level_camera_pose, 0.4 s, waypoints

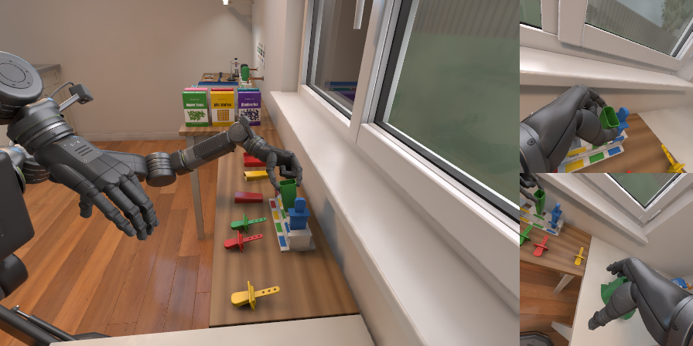R -221 277 344, 0 100 0, 98 0 -21, 96, tips 15 -12 123, 21 106 124, 4 106 125, -13 107 122, -28 104 102. L 84 385 632, 16 54 -82, -98 17 -8, 26, tips 15 -18 124, 15 -73 125, 7 -45 63, -10 -43 56, -22 -42 51. Camera 539, 1 49 87, 100 -2 0
R445569336500600500598500479096t500500500i500500500m500500500r500500500l500500500 L521596408516554418402517492026t500500500i500500500m500500500r500500500l500500500

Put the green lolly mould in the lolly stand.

L522598407519553417402518489011t500489498i501511498r500501500l501500500
